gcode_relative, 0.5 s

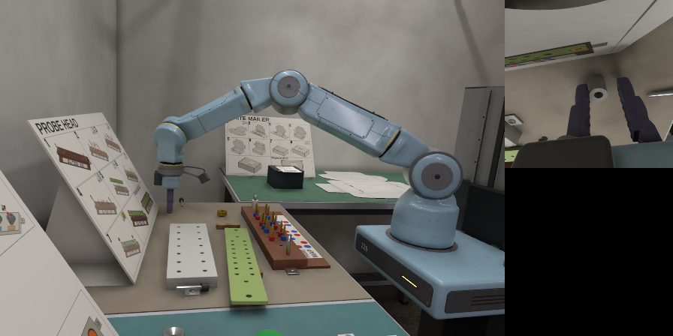R 687 -220 24, 1 0 -100, -1 -100 0, 29. Base. Camera 680 713 306, -22 -96 -17, -97 22 7

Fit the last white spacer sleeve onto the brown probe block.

G91 G1 X0.5 Y-0.1 Z-2.0 A0.0 B0.0 C0.0 S0.0
